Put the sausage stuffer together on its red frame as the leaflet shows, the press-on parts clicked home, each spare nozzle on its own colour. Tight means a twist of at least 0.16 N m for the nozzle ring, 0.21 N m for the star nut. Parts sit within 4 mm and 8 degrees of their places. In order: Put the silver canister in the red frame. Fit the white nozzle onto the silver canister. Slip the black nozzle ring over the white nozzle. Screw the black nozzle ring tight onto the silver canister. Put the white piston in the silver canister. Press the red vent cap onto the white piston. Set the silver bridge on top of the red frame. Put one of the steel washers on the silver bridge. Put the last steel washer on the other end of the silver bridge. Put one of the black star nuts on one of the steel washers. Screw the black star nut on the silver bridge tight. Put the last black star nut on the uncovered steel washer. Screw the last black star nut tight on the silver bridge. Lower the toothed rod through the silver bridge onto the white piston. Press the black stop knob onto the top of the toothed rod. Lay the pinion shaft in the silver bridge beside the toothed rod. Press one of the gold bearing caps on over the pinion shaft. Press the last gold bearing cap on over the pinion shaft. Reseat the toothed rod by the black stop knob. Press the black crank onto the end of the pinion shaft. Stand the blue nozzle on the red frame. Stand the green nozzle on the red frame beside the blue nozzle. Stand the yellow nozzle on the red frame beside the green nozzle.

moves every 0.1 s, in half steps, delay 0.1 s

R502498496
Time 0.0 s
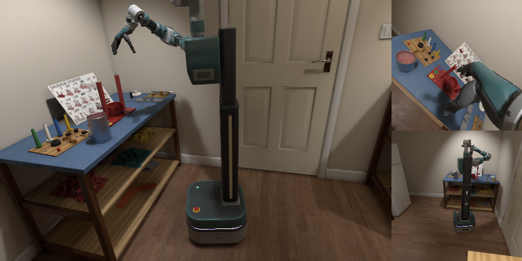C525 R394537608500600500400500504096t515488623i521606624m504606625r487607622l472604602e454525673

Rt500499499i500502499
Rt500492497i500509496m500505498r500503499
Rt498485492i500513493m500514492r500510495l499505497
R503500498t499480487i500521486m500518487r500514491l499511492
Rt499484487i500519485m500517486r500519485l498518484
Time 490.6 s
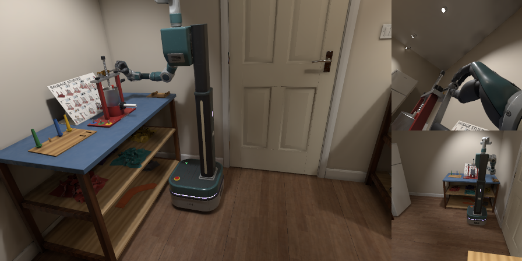C525 R352573688472501404503400498014t515533625i524562625m506561624r490543556l478542551e439596712

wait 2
R501498486
R500498489
R502498493
R503498494
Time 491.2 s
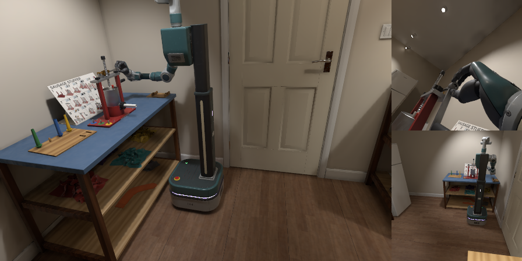C525 R352573688471501404503400498014t515533625i524562625m506561624r490543556l478542551e439596712

R503498497
R504498499
R504498502
hold
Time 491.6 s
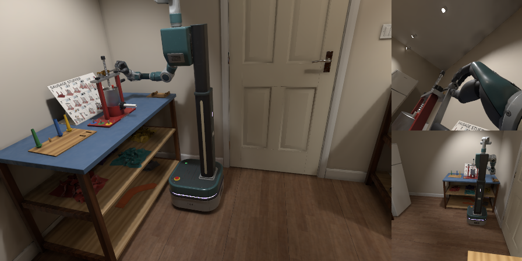C525 R352573688472501404503400498014t515533625i524562625m506561624r490543556l478542551e439596712

hold
hold
hold
R503498500
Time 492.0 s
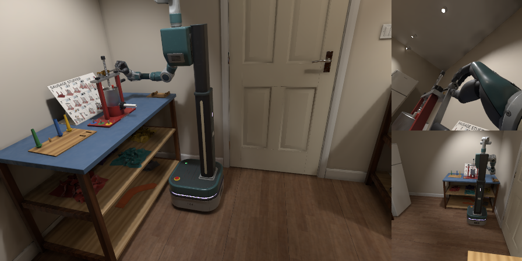C525 R352573688472501404503400498014t515533625i524562625m506561624r490543556l478542551e439596713

R503498503t505532486m500488495
hold
hold
R501504501498500504500
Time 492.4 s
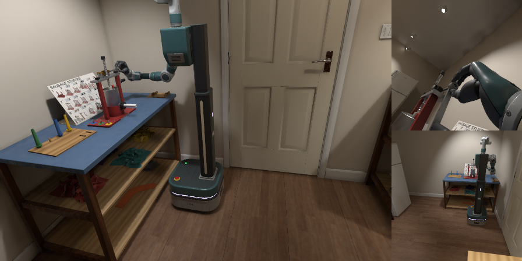C525 R352572688472501404503400498014t515533625i524562625m506562624r490543556l478542551e439596713

R500506500495500507500
R500506500
hold
hold
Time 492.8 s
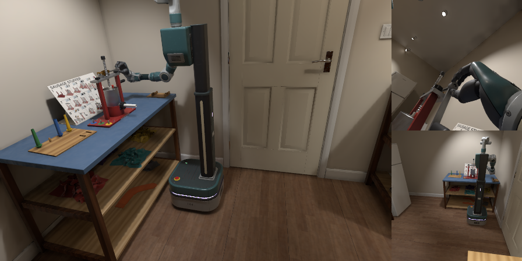C525 R352573688472498404506400500014t515533625i524563625m507562625r490543556l478542551e438596712

hold
R501498499
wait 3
Rt503520493i498488496m499493497
Rt500503499i500498499m500499499
Rt500499500i500501500m500501500
R503500497t500499500i500501500m500502500
Rt500499500i500502500m500502500
Rt500498500i500502500m500502500
